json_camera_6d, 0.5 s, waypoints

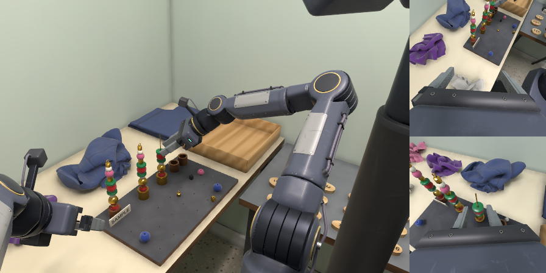R -123 36 1028, -78 51 36, 7 -50 86, 41. L -258 161 620, 7 33 94, 99 9 -11, 110. Camera 1489, 3 -86 -51
{"right": {"position": [-0.123, 0.036, 1.028], "rotation": [-0.617, -0.700, -0.360, 0.066, -0.502, 0.862], "gripper": 0.041}, "left": {"position": [-0.258, 0.161, 0.620], "rotation": [0.122, -0.941, 0.317, 0.990, 0.093, -0.106], "gripper": 0.110}}

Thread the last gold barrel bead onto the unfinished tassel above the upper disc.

{"right": {"position": [-0.042, 0.060, 1.012], "rotation": [-0.751, -0.574, -0.327, 0.011, -0.506, 0.863], "gripper": 0.028}, "left": {"position": [-0.258, 0.161, 0.620], "rotation": [0.122, -0.941, 0.317, 0.990, 0.093, -0.105], "gripper": 0.110}}
